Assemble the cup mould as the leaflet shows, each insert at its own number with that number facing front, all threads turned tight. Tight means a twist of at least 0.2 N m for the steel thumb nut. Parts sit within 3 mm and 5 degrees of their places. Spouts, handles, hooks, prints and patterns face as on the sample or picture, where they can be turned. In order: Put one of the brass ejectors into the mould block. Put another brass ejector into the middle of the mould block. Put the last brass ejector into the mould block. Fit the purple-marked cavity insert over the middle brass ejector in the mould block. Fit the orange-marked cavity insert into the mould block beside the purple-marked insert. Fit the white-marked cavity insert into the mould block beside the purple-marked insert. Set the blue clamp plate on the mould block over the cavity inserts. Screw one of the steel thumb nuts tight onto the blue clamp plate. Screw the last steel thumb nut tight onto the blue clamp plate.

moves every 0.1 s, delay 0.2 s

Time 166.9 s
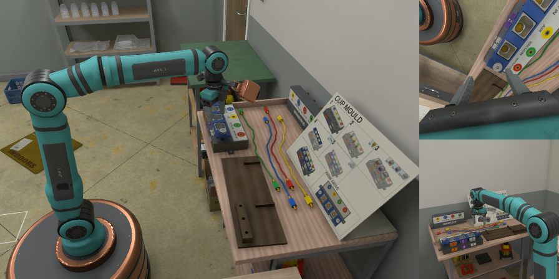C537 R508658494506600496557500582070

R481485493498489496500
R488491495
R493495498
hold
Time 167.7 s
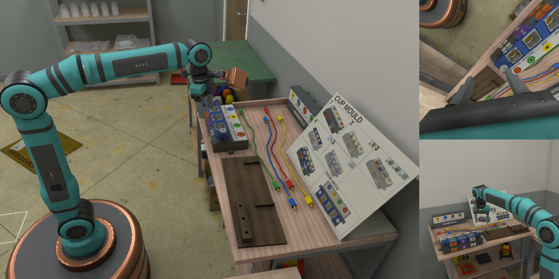C537 R499651492513599494542500591070

hold
hold
hold
hold
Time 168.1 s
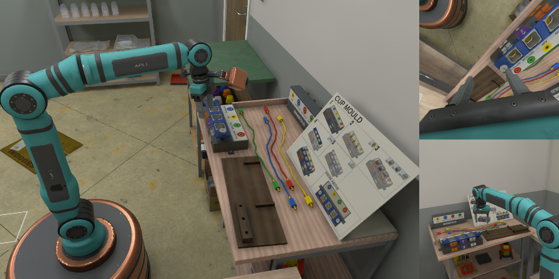C537 R499651492513599494543500591070

hold
hold
hold
hold
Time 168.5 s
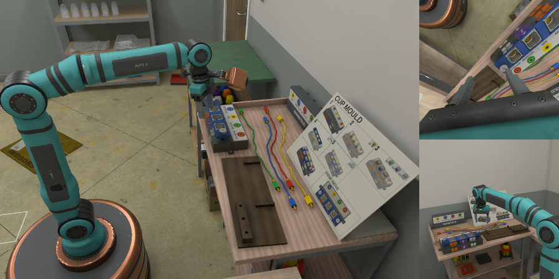C537 R499651492513599494543500591070

done
